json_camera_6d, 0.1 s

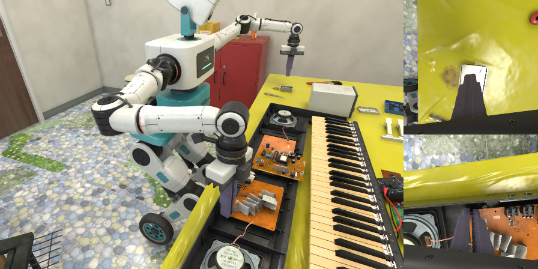R 65 193 625, 1 87 50, 62 -39 68, 6. L 530 -372 1499, 0 87 50, 99 6 -9, 0. Base. Camera 516, 0 -87 -50
{"right": {"position": [0.065, 0.193, 0.625], "rotation": [-0.788, -0.301, 0.537, 0.616, -0.393, 0.683], "gripper": 0.006}, "left": {"position": [0.530, -0.372, 1.499], "rotation": [0.110, -0.494, 0.862, 0.994, 0.056, -0.095], "gripper": 0.000}, "base": [0.000, 0.000, 0.000]}

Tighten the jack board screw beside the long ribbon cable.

{"right": {"position": [0.065, 0.194, 0.625], "rotation": [-0.713, -0.348, 0.608, 0.701, -0.362, 0.615], "gripper": 0.006}, "left": {"position": [0.530, -0.372, 1.498], "rotation": [0.111, -0.494, 0.863, 0.994, 0.056, -0.095], "gripper": 0.000}, "base": [0.000, 0.000, 0.000]}
